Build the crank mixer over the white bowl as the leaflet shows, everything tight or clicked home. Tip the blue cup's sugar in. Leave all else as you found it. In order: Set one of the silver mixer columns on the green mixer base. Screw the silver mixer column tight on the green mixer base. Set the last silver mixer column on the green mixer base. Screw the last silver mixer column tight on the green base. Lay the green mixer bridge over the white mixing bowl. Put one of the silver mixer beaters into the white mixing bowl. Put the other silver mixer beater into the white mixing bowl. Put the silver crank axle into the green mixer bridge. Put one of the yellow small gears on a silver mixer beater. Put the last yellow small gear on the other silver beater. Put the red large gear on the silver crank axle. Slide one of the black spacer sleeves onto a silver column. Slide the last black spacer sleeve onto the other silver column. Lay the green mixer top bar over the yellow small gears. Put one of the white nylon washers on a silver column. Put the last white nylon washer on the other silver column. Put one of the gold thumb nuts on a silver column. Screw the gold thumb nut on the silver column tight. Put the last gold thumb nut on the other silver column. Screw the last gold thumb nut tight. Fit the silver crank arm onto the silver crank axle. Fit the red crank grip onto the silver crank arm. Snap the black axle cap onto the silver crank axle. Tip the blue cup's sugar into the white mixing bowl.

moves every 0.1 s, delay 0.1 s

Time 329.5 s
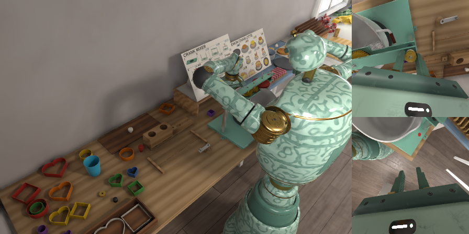C540 R671709592500600500503500600031e737675570 L569718546500600500404500471029e529649488

hold
hold
L500499499
L500491499
L499482499500499500500
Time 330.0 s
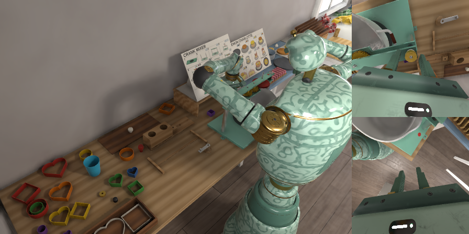C540 R671709592500600500503500600031e737675570 L569718546500600500404500472048e529649488

L489479494500492500500
L477482486500484500500
L465492479500475499500e478501469
L457502474500469500500
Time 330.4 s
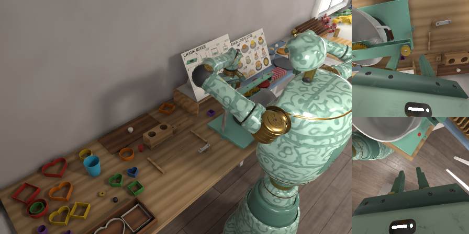C540 R671710592500600500503500600031e737675570 L564710543500600500408500460048e526645482

L456513474499469500500
L459522475499470500500
L459526476500470501500
L459526476500471501500
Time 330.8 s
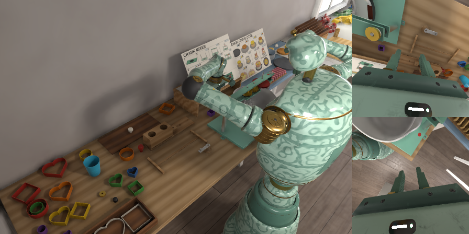C540 R671709592500600500503500600031e737675570 L548713533501600500432500427048e516650467

L459526475500471500500
L460526475499471500500
L460526476499471500500
L459526476500471501500
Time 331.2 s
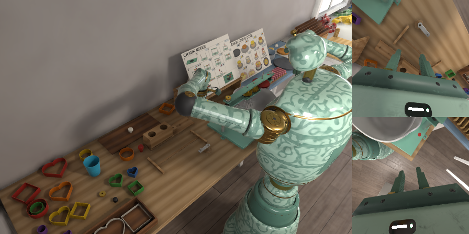C540 R671709592500600500503500600031e737675570 L527727521501600500477500403048e510658452

L459525475500470501500
L459526475500470501500
L460526476500471501500
L460525476500471501500
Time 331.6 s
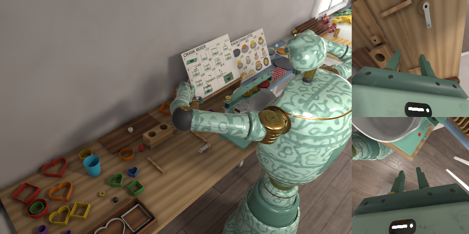C540 R671709592500600500503500600031e737675570 L509739510501600500523500403048e508665440

L459525476500471500500
L459526476500471501500
L459526476500471501500
L460525477500472501500
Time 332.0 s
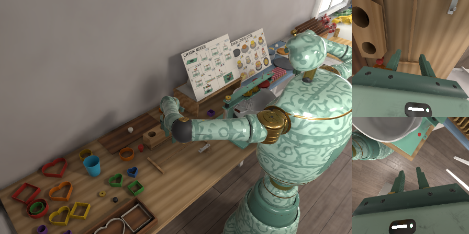C540 R671709592500600500503500600031e737675570 L493749501501600500559499419048e508672433

L463523479500473501500
L467521481500476501500
L476515486500483501500
L485509492500489501500
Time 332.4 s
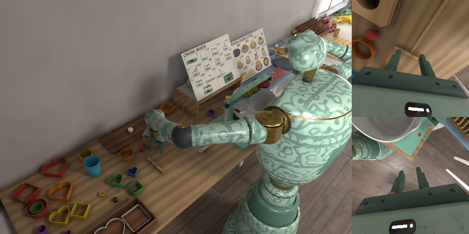C540 R671709592500600500503500600031e737675570 L476760490501600499587499451048e508679432

L493503497
L498500499501499500500
hold
hold
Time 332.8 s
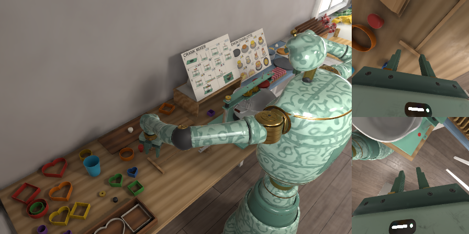C540 R671709592500600500503500600031e737675570 L470764487500600500593500464048e509680433

hold
hold
L501499501
hold
hold
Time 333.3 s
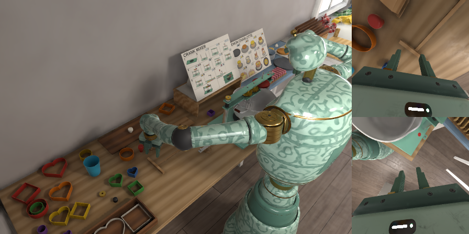C540 R671709592500600500503500600031e737675570 L470763487500600500593500464048e509680433

hold
B500502500
L500500500 B500507500
B500515500
B500523499
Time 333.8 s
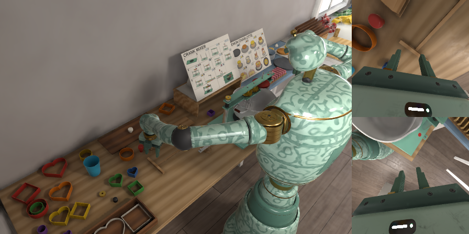C540 R670710591500600499503501600031e736675569 L470763487500600500593500464048e508680432

L499501498500500500500 B500531499
B500538499
B500543499
L499500499 B500547499
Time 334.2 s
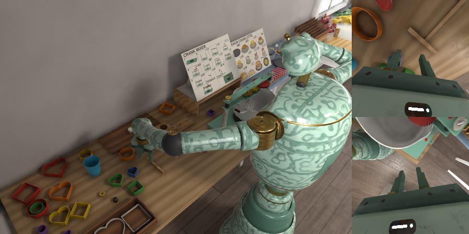C540 R663710584500600499503501600031e726675560 L462763479500600500593500464048e498680423

B500551498
B500554498
B500554499
B500555499
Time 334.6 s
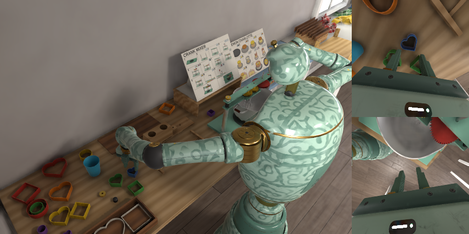C540 R647709568500600500503500600031e711675544 L446763465500600500593500463048e482680408

B500554499
B499550499
B499547498
B500541499
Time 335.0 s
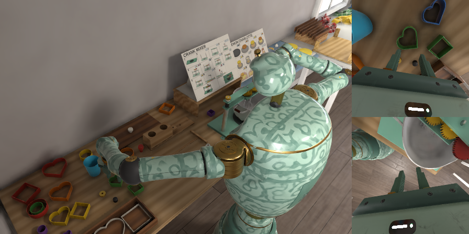C540 R630709552500600500504500600031e694675528 L429764449500600500593500463048e465680392

B500536499
B500529499
B500522499
B500514500
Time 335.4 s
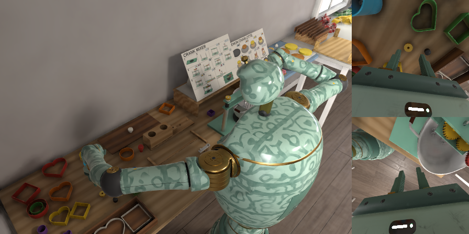C540 R617709538500600500504500600031e683675516 L415764437500600500593500463048e453680382

hold
hold
hold
hold
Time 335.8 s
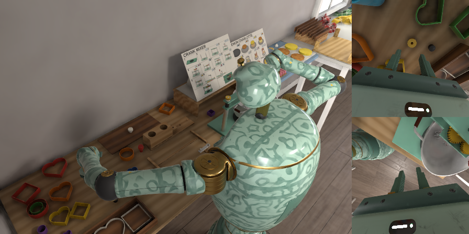C540 R615709536500600500504500600031e680675514 L413764435500600500593500463048e450680379

hold
hold
hold
L503506502
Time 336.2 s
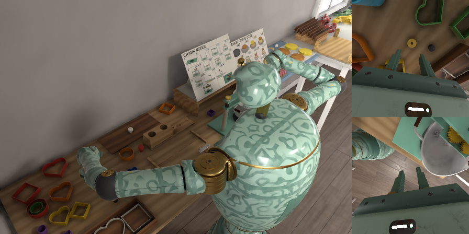C540 R615709536500600500504500600031e680675514 L413764435500600500593500463048e450680379

L504513503
L504515503
L504512503
L502507502
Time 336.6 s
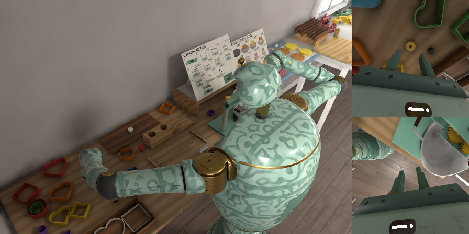C540 R615709536500600500504500600031e680675514 L414768436500600500593500463048e450683381

L501502500
hold
hold
hold
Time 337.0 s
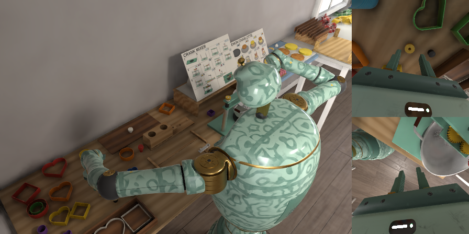C540 R615709536500600500504500600031e680675514 L415770436500600500593500463048e451684382

hold
hold
L499499499
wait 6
L501507503
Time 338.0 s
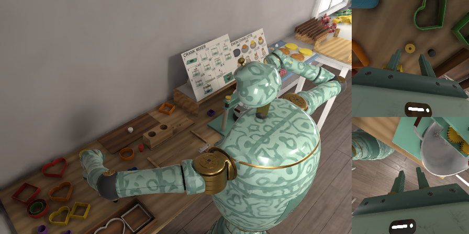C540 R615709536500600500504500600031e680675514 L414770436500600500593500463048e451684382

L501514506
L500517505
L500516501
L501513500
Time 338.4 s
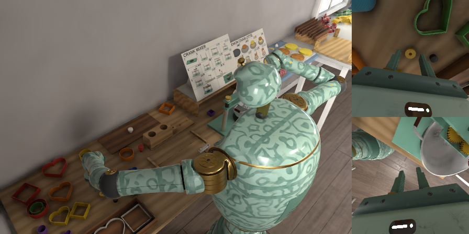C540 R615709536500600500504500600031e680675514 L414776438500600500593499463048e451687385

L500509500
L500506500
hold
hold
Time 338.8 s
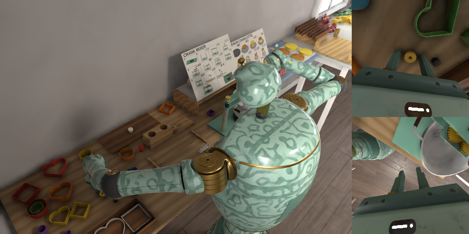C540 R615709536500600500504500600031e680675514 L414780438500600500593500463048e451689387

L501499499500500501460
L500499499500500501460
L500499500500500500460
L500500500500500500490
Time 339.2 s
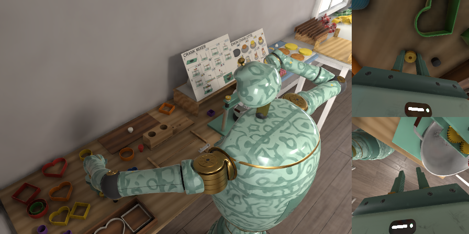C540 R615709536500600500504500600031e680675514 L414780438499600500593500463028e451689386

L500499500500500500490
L500499500500500500490
hold
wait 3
L501490500500499500500
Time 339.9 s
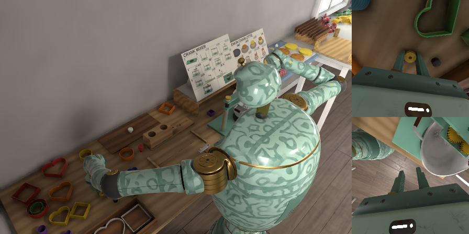C540 R615709536500600500504500600031e680675514 L414780438500600500593500463028e451689387

L503480502500498500500
L511472508500492500500
L520468514500486500500
L529469521500480500500
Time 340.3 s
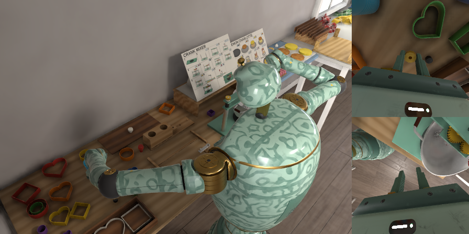C540 R615709536500600500504500600031e680675514 L418770441499600500596501471028e451685384

L535471527500475499500
L537473529500473499500
L537474529500473500500
L538474529500473500500
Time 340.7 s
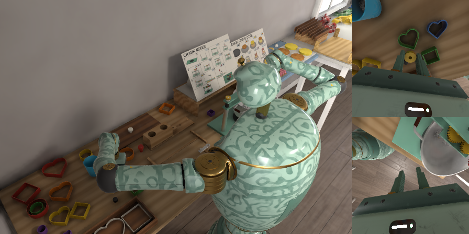C540 R615709536500600500504500600031e680675514 L433758452500600500600500509028e450679385

L538474528500473500500
L538474528500473500500
L537473529500473500500
L537473528500473500500
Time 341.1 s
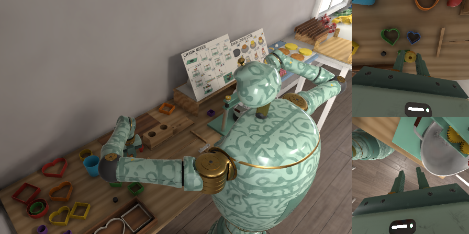C540 R615709536500600500504500600031e680675514 L449746465499600500588501548028e450676393

L537474528501473499500
L537474529501473499500e507490531
L537474528500474500500
L538473528500474500500
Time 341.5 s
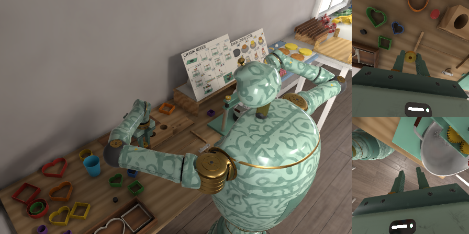C540 R615709536500600500504500600031e680675514 L465734478500600500561500579028e452672405

L538474528500473500500
L537474528500473500500
L536474528501473500500
L537474528501473500500
